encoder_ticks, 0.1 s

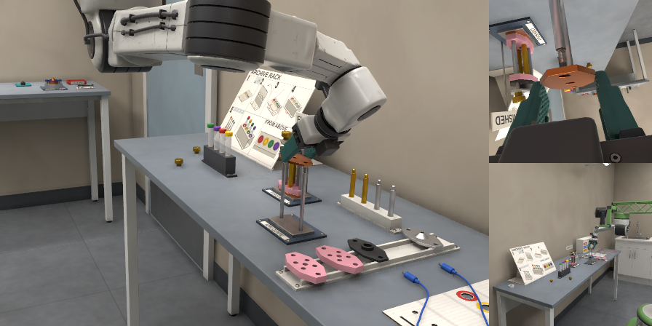R joints 87 96 -99 125 139 -58 104, 671 -68 1006, -6 77 -64, -100 -7 0, 50. Torso joints 426. Base. Camera 144 -970 1277, 39 88 -27, 92 -40 3
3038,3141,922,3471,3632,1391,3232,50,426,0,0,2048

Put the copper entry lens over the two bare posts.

3037,3138,917,3471,3628,1394,3231,40,426,0,0,2048
